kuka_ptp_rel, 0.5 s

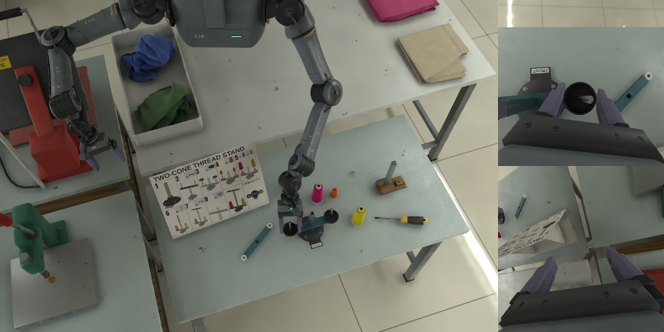R joints 60 71 -61 99 -75 2 -80, 484 -388 343, 17 28 -94, 27 -94 -23, 94. L joints 26 30 -47 66 -16 -40 -113, 603 275 70, 55 4 -84, 9 -100 1, 58. Torso joints 547. Base. Camera 1384 242 1899, -50 -7 -86, -6 100 -4

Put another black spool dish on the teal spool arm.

L: GRIP(72.8)
